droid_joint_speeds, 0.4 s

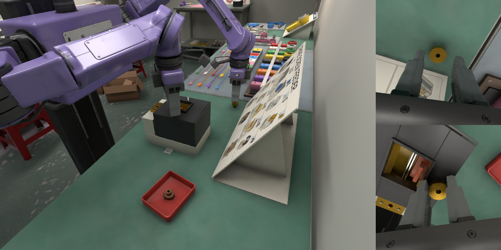R joints 95 35 95 104 -44 -119 -110, 465 -86 932, 0 0 -100, 65 -76 0, 24. L joints 128 18 22 86 -21 -61 52, 568 223 833, 0 0 -100, -17 98 0, 38. Torso joints 662. Base. Camera 729 -513 1244, -37 71 -60, 90 43 -5

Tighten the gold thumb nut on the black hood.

[0.17, 0.01, -0.18, 0.01, 0.02, 0.17, 0.70, 1.00, -0.07, -0.01, -0.01, -0.02, -0.03, 0.07, -0.02, 0.59, 0.000, 0.000, 0.000, 0.000]
